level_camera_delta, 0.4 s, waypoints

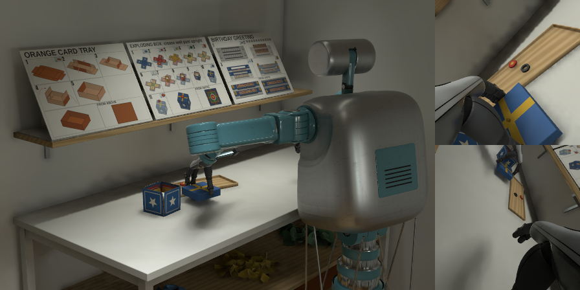R 392 616 2451, 3 98 18, -99 5 -14, 96, tips 15 -27 114, 21 121 115, 4 121 115. L -54 691 2178, 1 100 0, 65 -1 -76, 95, tips 15 11 124, 22 -100 125, 4 -100 125. Base. Camera 740, 0 24 97, 100 -1 0

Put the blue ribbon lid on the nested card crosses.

R500500500t499499500i500500500m500500500 L485442487504449496485t500488503i500508501m500504500 B500500500
